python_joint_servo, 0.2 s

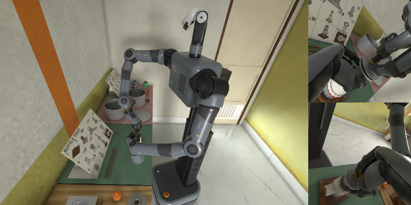R joints 78 53 -124 99 -30 31 67, 367 -76 219, -2 0 -100, -48 88 1, 14, tips 16 31 123, 25 61 125, 6 61 125, -13 40 62. L joints 12 19 -41 74 109 -54 -9, 370 -74 164, -63 -76 -16, -78 60 20, 13, tips 16 -25 123, 25 -65 125, 6 -45 63, -14 -43 57. Torso joints 878. Base. Camera 501 663 930, -28 -79 -54, -95 30 4
right.servo_j([1.365, 0.921, -2.165, 1.723, -0.519, 0.543, 1.164])
right.gripper.move(0.014)
right.move_thumb(0.016, 0.031, 0.123)
right.move_index(0.025, 0.061, 0.125)
right.move_middle(0.006, 0.061, 0.125)
right.move_ring(-0.013, 0.040, 0.062)
left.servo_j([0.217, 0.335, -0.714, 1.283, 1.903, -0.948, -0.161])
left.gripper.move(0.013)
left.move_thumb(0.016, -0.025, 0.123)
left.move_index(0.025, -0.065, 0.125)
left.move_middle(0.006, -0.045, 0.063)
left.move_ring(-0.014, -0.043, 0.057)
torso.move(0.878)
base.move(0.000, 0.000, 0.000)

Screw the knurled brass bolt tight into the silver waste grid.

right.servo_j([1.305, 1.047, -2.170, 1.899, -0.455, 0.181, 1.370])
right.gripper.move(0.000)
right.move_thumb(0.018, 0.047, 0.119)
right.move_index(0.024, 0.055, 0.123)
right.move_middle(0.006, 0.052, 0.121)
right.move_ring(-0.013, 0.040, 0.059)
left.servo_j([0.217, 0.335, -0.713, 1.282, 1.903, -0.948, -0.163])
left.gripper.move(0.000)
left.move_thumb(0.018, -0.038, 0.120)
left.move_index(0.024, -0.054, 0.121)
left.move_middle(0.006, -0.044, 0.064)
